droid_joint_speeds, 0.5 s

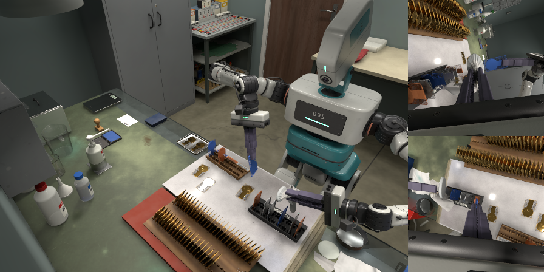R joints 118 37 -89 97 113 -86 57, 472 -92 268, 18 27 -94, 12 -96 -26, 1. L joints 67 60 -67 102 144 -48 16, 486 82 200, 12 -96 -26, -5 -27 96, 10. Torso joints 251. Base. Camera 1140 313 942, -57 -55 -60, -68 73 -3

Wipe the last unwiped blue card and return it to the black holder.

[0.00, 0.00, 0.00, 0.00, 0.00, 0.00, 0.00, 1.00, -0.04, 0.04, 0.06, -0.10, 0.06, -0.13, -0.08, 1.00, 0.000, 0.000, 0.000, 0.000]
